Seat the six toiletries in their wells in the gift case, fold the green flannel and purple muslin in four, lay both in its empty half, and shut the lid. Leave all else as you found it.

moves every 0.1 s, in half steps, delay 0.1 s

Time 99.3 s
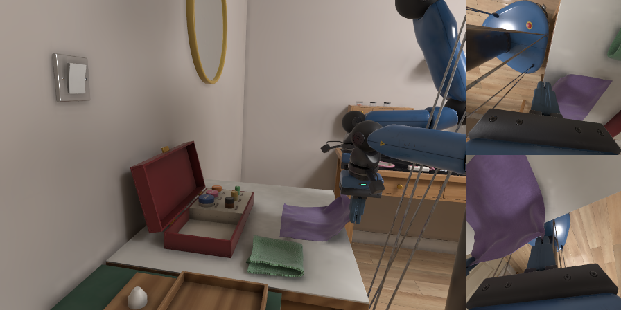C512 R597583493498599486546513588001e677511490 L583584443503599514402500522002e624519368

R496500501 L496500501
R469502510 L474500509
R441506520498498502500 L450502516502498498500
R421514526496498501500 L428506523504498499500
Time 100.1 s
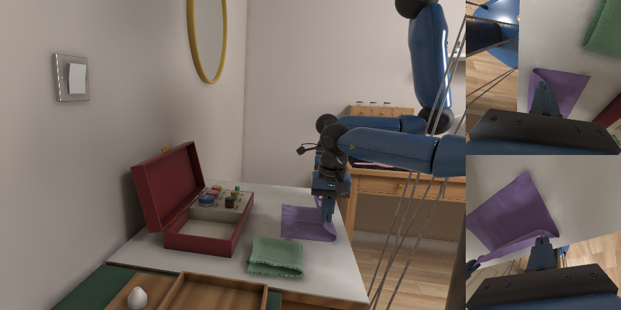C512 R576587500497599483545516588001e654520491 L564587450504598517402501520002e617522383

R447518517500500502500 L454518513
R472510508 L478510506
L493502503
hold
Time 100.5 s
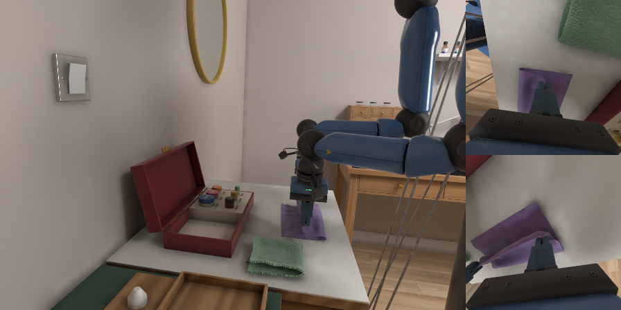C512 R563591504497598483545517588001e642522494 L553592453504599517402501520002e610523390

hold
R500500500
hold
R496502501 L498502500
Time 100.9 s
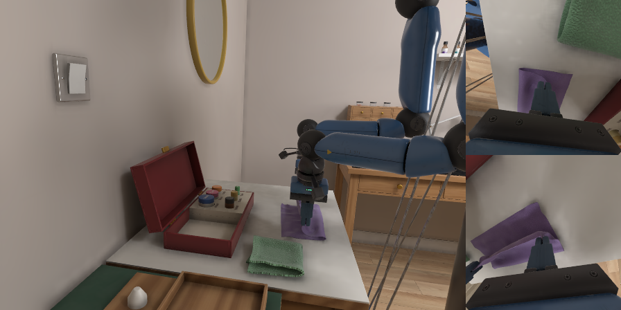C512 R563591504497598483545517588001e642522494 L553591453504599517402500520002e610523390

R472508506 L481510504
R449518510 L463518509
R447524511 L460524508
R455524511500500500528 L466524507500500500528
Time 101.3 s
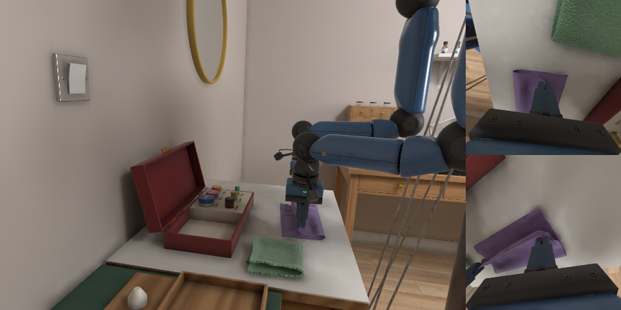C512 R558593505497598483545517588001e636523496 L549594454504599517402500520002e607523393

R474514507 L483514505
hold
hold
hold
